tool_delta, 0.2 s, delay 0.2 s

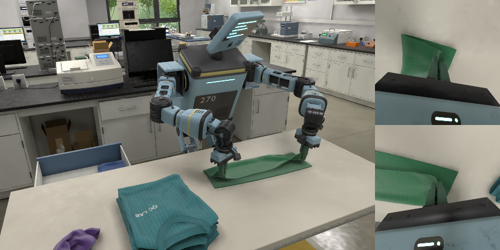R 130 669 1098, -3 100 10, -73 4 -68, 3. L 523 671 1241, -9 99 9, 38 11 -92, 3. Base. Camera 1516, -1 37 93, 100 3 0

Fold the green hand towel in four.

R505502509500500500499 L501507509501500500499 B500500500
